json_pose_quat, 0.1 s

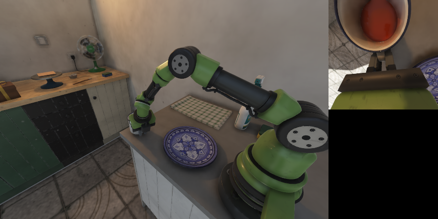R 428 69 54, 32 -11 -94, -32 -95 0, 13. Camera 61 314 429, 58 -62 -53, -73 -68 0
{"arm": {"position": [0.428, 0.069, 0.054], "rotation": [0.027, 0.972, -0.161, 0.167], "gripper": 0.013}}

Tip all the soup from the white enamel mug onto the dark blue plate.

{"arm": {"position": [0.407, 0.074, 0.086], "rotation": [0.038, 0.963, -0.207, 0.169], "gripper": 0.000}}
